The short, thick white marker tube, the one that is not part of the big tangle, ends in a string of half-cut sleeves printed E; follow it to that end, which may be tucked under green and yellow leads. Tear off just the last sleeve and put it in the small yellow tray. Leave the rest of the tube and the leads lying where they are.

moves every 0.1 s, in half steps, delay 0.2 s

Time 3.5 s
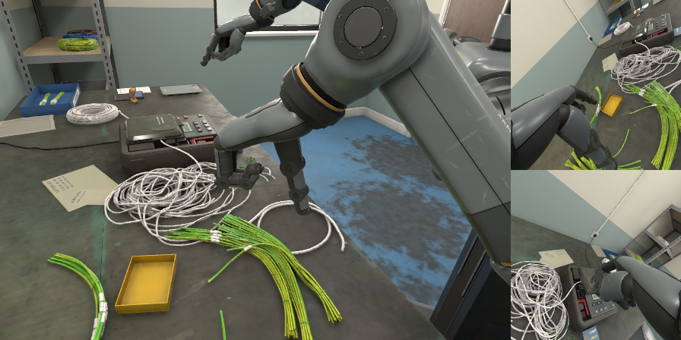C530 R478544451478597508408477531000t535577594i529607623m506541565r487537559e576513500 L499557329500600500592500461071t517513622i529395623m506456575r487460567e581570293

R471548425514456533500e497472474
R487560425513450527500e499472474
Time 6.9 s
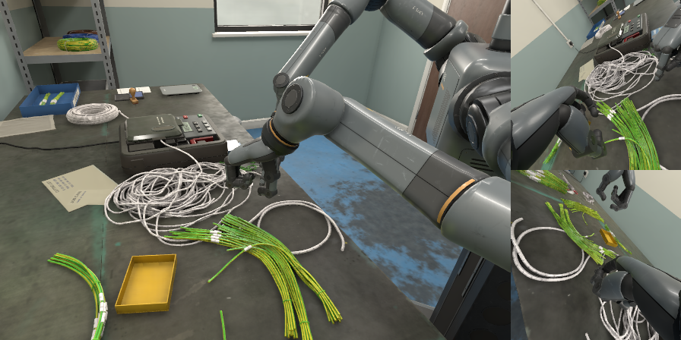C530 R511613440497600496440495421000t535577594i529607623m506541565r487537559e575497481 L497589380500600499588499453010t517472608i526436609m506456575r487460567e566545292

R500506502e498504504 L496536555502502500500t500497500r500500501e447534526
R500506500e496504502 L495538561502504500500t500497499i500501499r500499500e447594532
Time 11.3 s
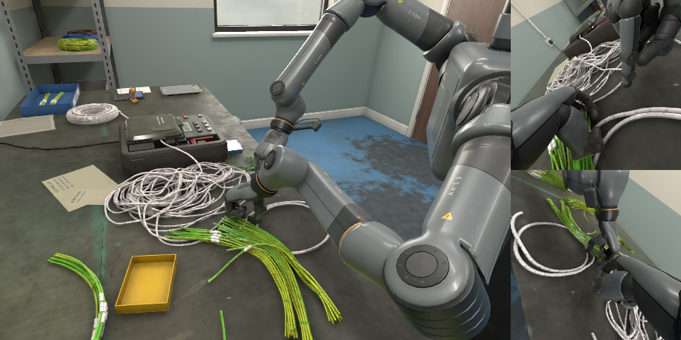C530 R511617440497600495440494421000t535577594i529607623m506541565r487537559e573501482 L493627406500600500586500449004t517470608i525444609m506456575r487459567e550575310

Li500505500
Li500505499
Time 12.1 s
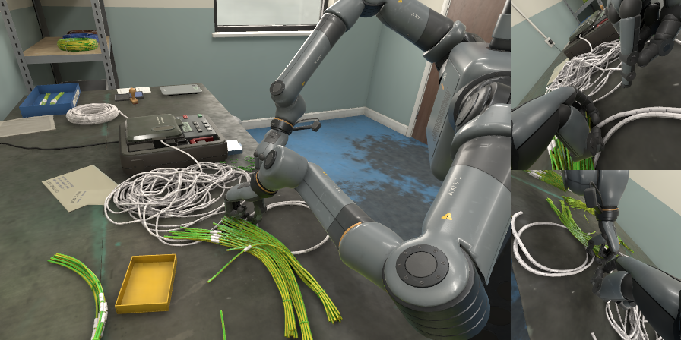C530 R511617440497600495440494421000t535577594i529607623m506541565r487537559e573501482 L493627406500600500586500449000t517469608i524451608m506456573r487459565e550575310

Lm500500497r500500497
L500502504m500500497r500500497
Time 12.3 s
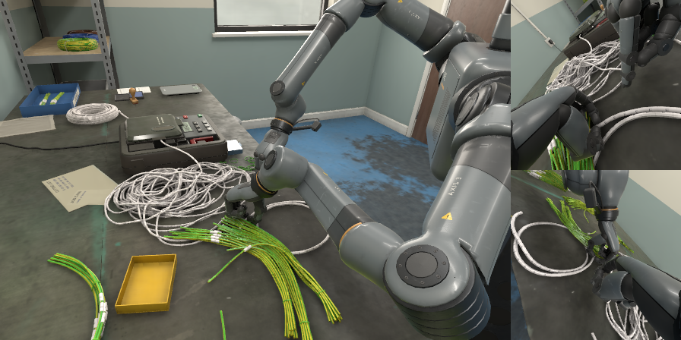C530 R511617440497600495440494421000t535577594i529607623m506541565r487537559e573501482 L494627406500600500586500449000t517468608i524451608m506456571r487459563e550575310

L505500511
L510500517500498500500m500500498r500499498
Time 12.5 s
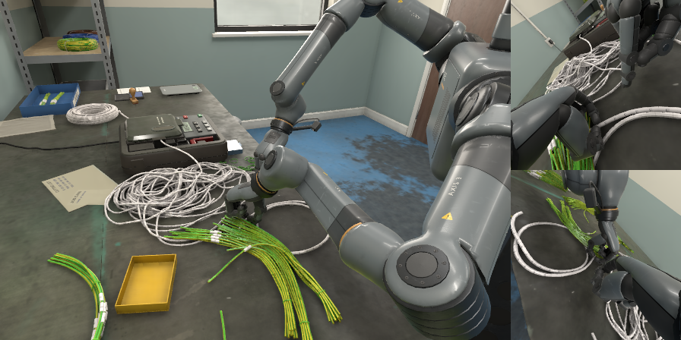C530 R511617440497600495440494421000t535577594i529607623m506541565r487537559e573501482 L494627406500600500586500449000t517468608i524451608m506456569r487459561e550575310

L515500522
L517498522
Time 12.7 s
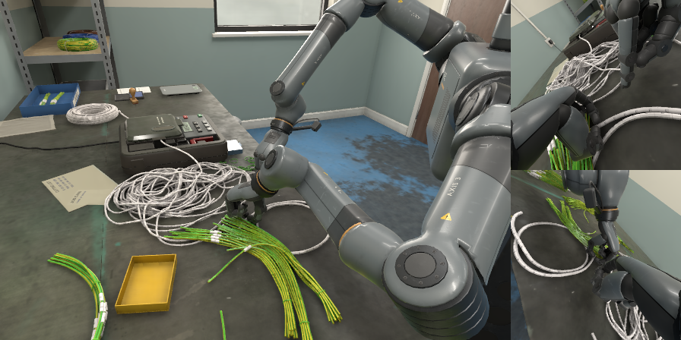C530 R511617440497600495440494421000t535577594i529607623m506541565r487537559e573501482 L494627408500600500586500450000t516467607i524451609m506456567r487459559e550576311

L516498520
L514498518
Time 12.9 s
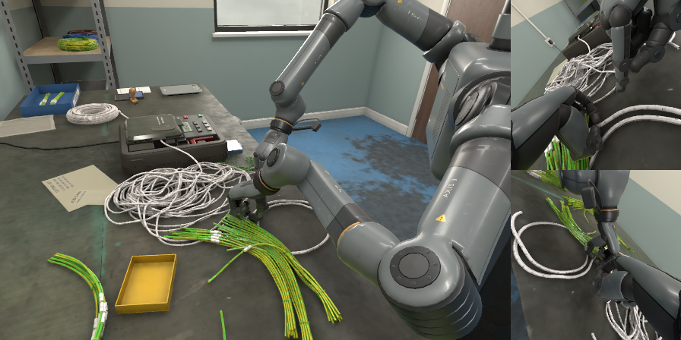C530 R511617440497600495440494421000t535577594i529607623m506541565r487537559e573501482 L496627410500600500587500450000t516467607i524451609m506456567r487458559e550578313

L512498519
L510500513
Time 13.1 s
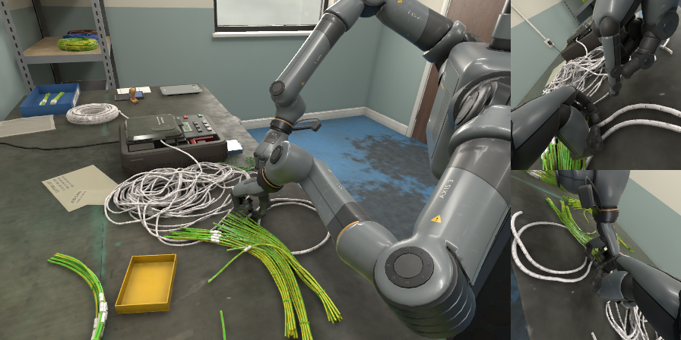C530 R511617440497600495440494421000t535577594i529607623m506541565r487537559e573501482 L497627412500600500587500450000t516467607i524451609m506456567r487458559e549579314

L505500506
hold
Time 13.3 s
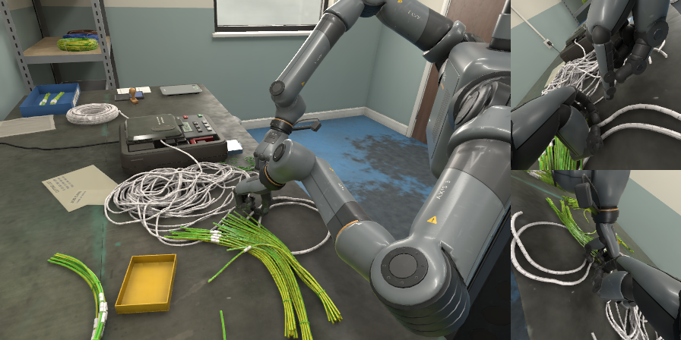C530 R511617440497600495440494421000t535577594i529607623m506541565r487537559e573501482 L499627414499600500587500450000t517467607i524450609m506456567r487458559e549580315

hold
hold
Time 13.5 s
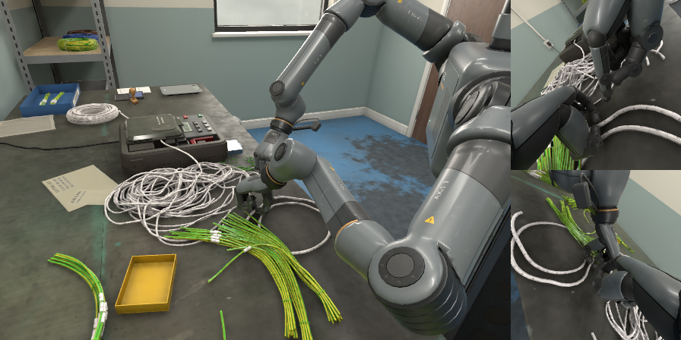C530 R511617440497600495440494421000t535577594i529607623m506541565r487537559e573501482 L499627414499600500587500450000t517467607i524450609m506456567r487458559e549580315

hold
hold
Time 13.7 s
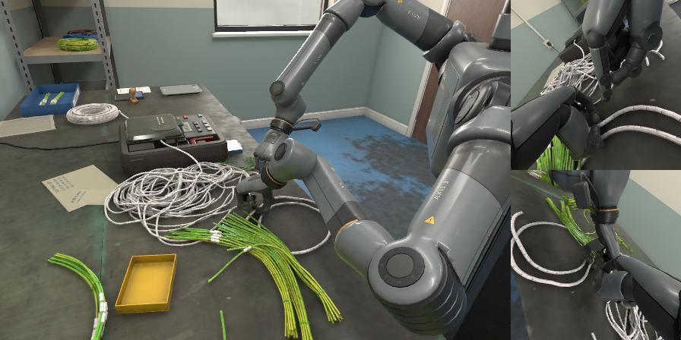C530 R511617440497600495440494421000t535577594i529607623m506541565r487537559e573501482 L499627414500600500587500450000t517467607i524450609m506456567r487458559e549580315

hold
hold
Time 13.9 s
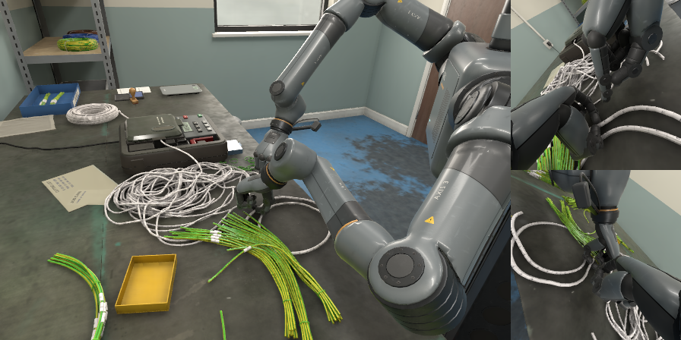C530 R511617440497600495440494421000t535577594i529607623m506541565r487537559e573501482 L499627414500600500587500450000t517467607i524450609m506456567r487458559e549580315

hold
hold
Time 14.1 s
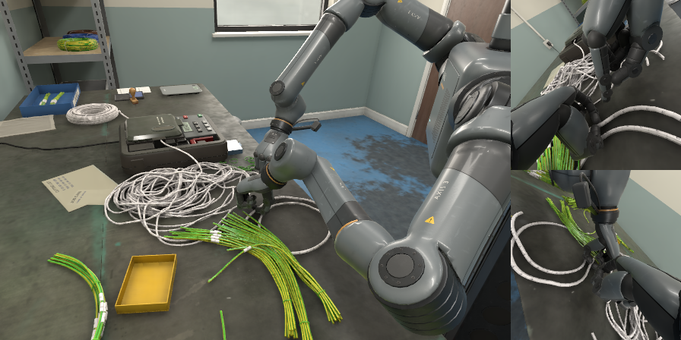C530 R511617440497600495440494421000t535577594i529607623m506541565r487537559e573501482 L499627414500600500587500450000t517467607i524450609m506456567r487458559e549580315

hold
hold
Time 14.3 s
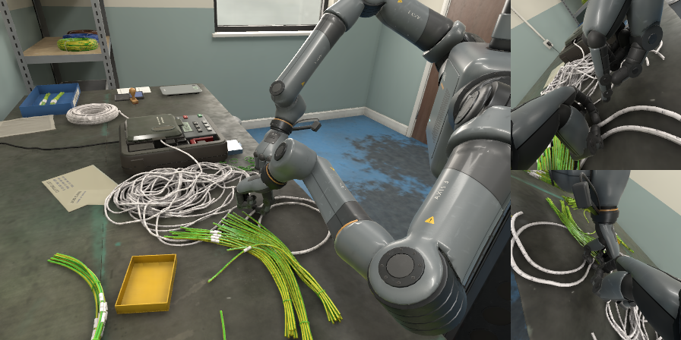C530 R511617440497600495440494421000t535577594i529607623m506541565r487537559e573501482 L499627414500600500587500450000t517466607i524450609m506456567r487458559e549580315

hold
hold
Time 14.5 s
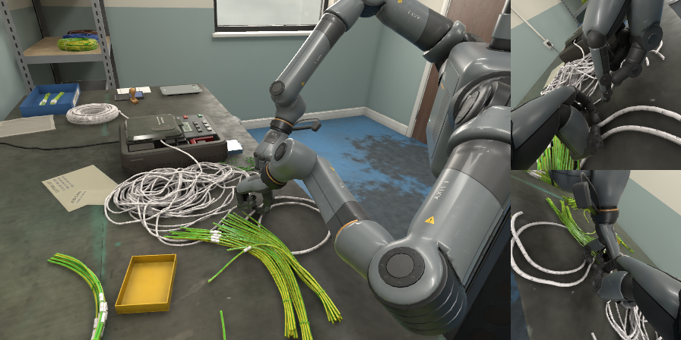C530 R511617440497600495440494421000t535577594i529607623m506541565r487537559e573501482 L499627414500600500587500450000t517466607i524450609m506456567r487458559e549580315

hold
hold
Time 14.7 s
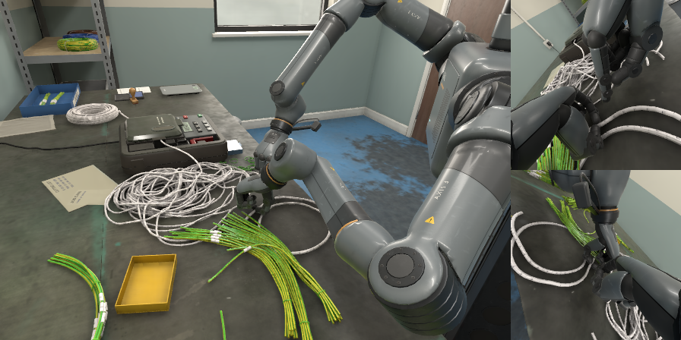C530 R511617440497600495440494421000t535577594i529607623m506541565r487537559e573501482 L499627414500600500587500450000t517466607i524450609m506456567r487458559e549580315

hold
hold
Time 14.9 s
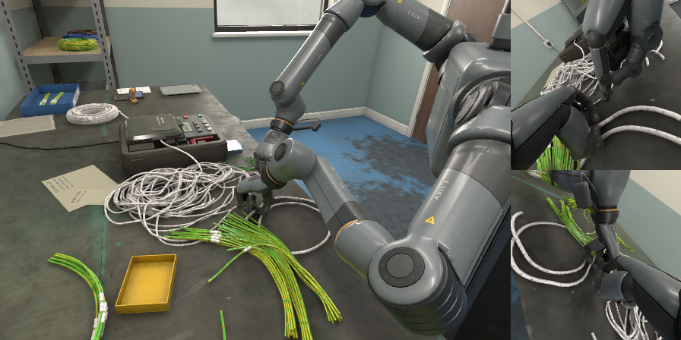C530 R511617440497600495440494421000t535577594i529607623m506541565r487537559e573501482 L499627414500600500587500450000t517466607i524450609m506456567r487458559e549580315

Lt501496499i500504497
Lt501497499i500501498m500500501r500500502
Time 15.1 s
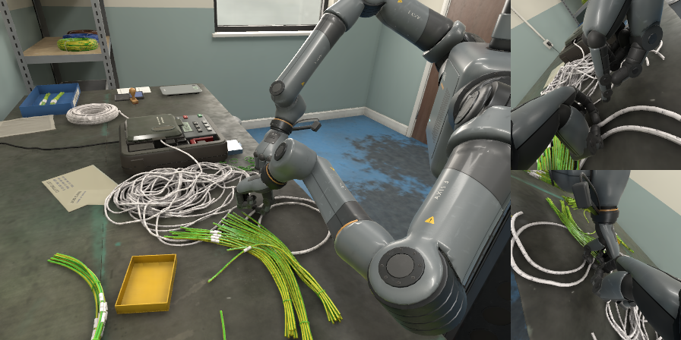C530 R511617440497600495440494421000t535577594i529607623m506541565r487537559e573501482 L499627414500600500587500450000t517466607i524450609m506456567r487458559e549580315

Lt501501500i501494499m500500505r500501505
Lt500503501i501488500m500500506r500501506
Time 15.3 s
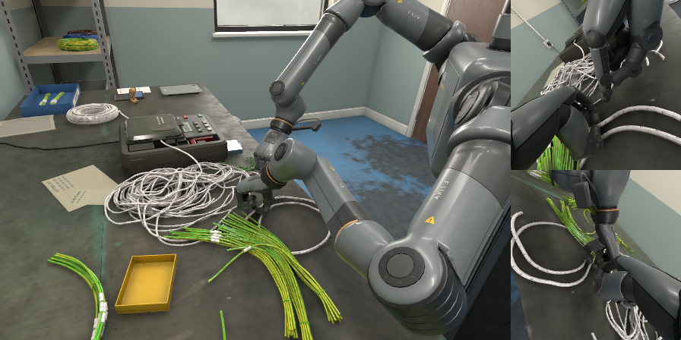C530 R511617440497600495440494421000t535577594i529607623m506541565r487537559e573501482 L499627414500600500587500450000t517466607i524450609m506456567r487458559e549580315

Lt500504501i501488501m500500506r500501505
Li501493501m500500504r500501504
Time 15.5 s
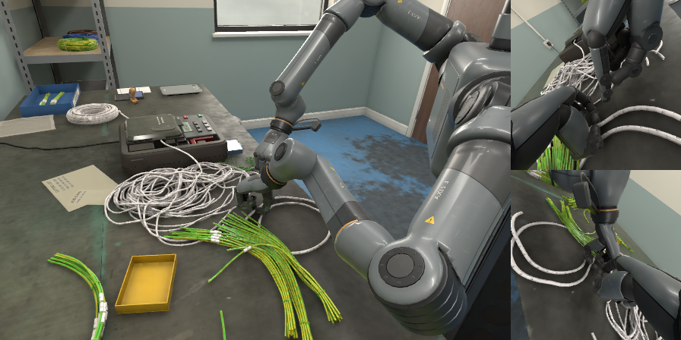C530 R511617440497600495440494421000t535577594i529607623m506541565r487537559e573501482 L499627414500600500587500450000t517466607i525447608m506456570r487459562e549580315

Lt500503500
Lr500500501
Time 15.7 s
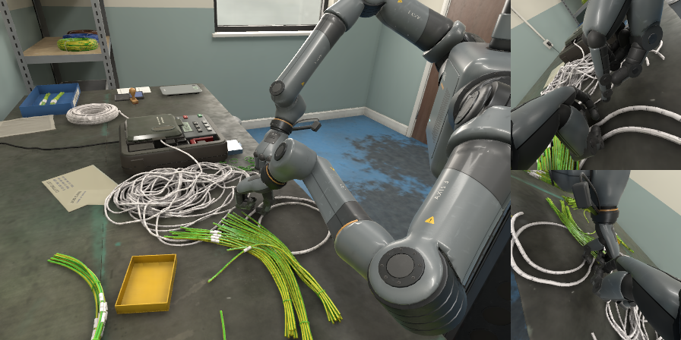C530 R511617440497600495440494421000t535577594i529607623m506541565r487537559e573501482 L499627414500600500587500450005t517469608i525438609m506456574r487460566e549580315

Lt500502500
R497500494 L497500494
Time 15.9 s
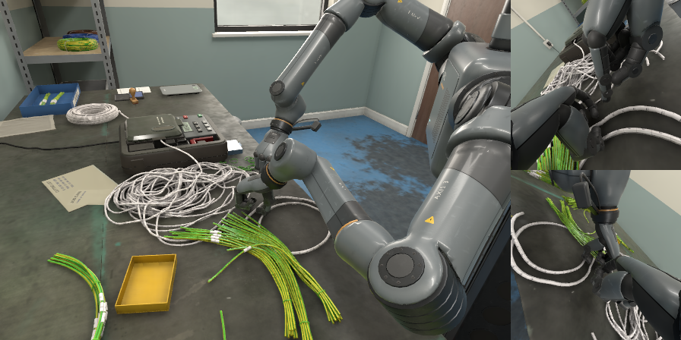C530 R511617440497600495440494421000t535577594i529607623m506541565r487537559e573501482 L499627414500600500587500450006t517470607i525437609m506456575r487460567e549580315

R494502485 L495500491
R493504477 L492500485
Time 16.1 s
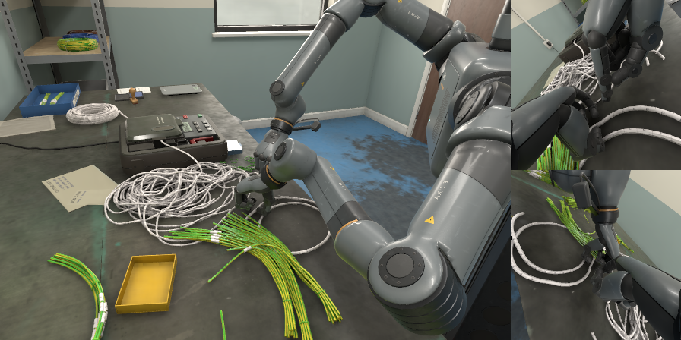C530 R511617439497600495440494421000t535577594i529607623m506541565r487537559e573501481 L499627414500600500587500450007t518470607i525437609m506456575r487460567e549580315

R491504473 L492500481
R491504471 L489500477
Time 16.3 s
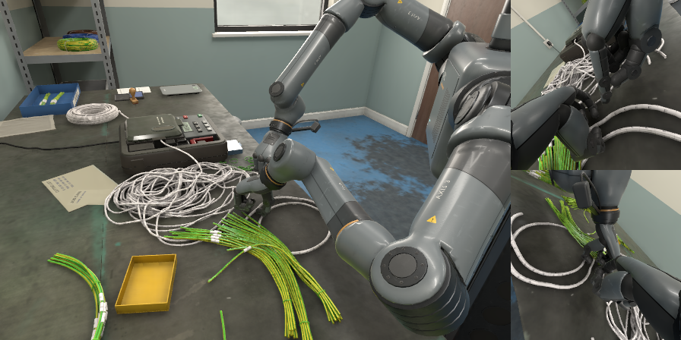C530 R510618436497600495440495421000t535577594i529607623m506541565r487537559e572501479 L498627412500600500587500450007t518471607i525437609m506456575r487460567e549579314

R490506469500500502500 L489500477500500498500t499501501
R491506471 L490500479t499500501
